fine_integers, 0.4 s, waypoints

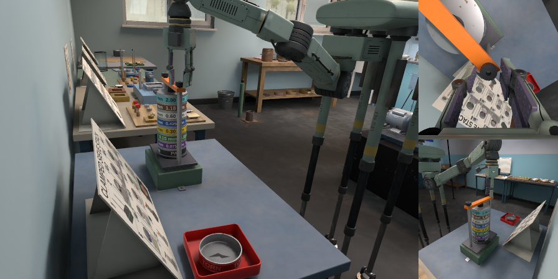R 857 19 367, 0 0 -100, -75 66 0, 40. Base. Camera 1114 874 525, -36 -86 -37, -93 37 5
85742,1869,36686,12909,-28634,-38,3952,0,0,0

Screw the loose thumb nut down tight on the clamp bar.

85733,1824,36742,13461,-28399,15,2457,-18,-13,1
